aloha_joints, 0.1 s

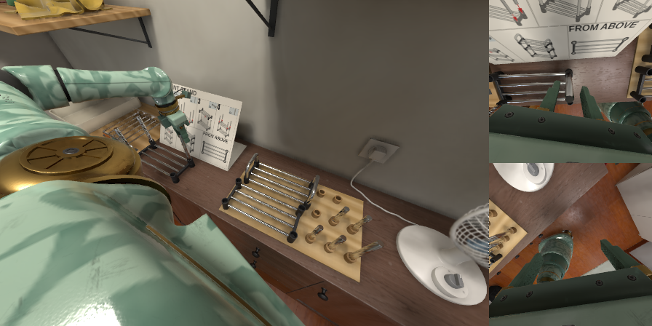R joints 46 70 -25 132 149 -147 122, 341 -334 1052, 0 0 -100, -18 -98 0, 110. L joints 77 108 -85 107 116 -83 24, 293 579 970, 9 0 -100, 2 -100 0, 39. Torso joints 346. Base. Head 46 49. Camera 117 56 1380, 46 47 -75, 72 -70 0
[1.343, 1.885, -1.487, 1.876, 2.016, -1.448, 0.427, 0.35, 0.809, 1.217, -0.441, 2.303, 2.594, -2.564, 2.136, 1.00, 0.346, 0.000, 0.000, 0.000, 0.798, 0.848]

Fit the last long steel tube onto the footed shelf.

[1.327, 1.857, -1.341, 1.909, 2.097, -1.603, 0.578, 0.35, 0.808, 1.217, -0.441, 2.303, 2.594, -2.565, 2.136, 1.00, 0.346, 0.000, 0.000, 0.000, 0.798, 0.849]
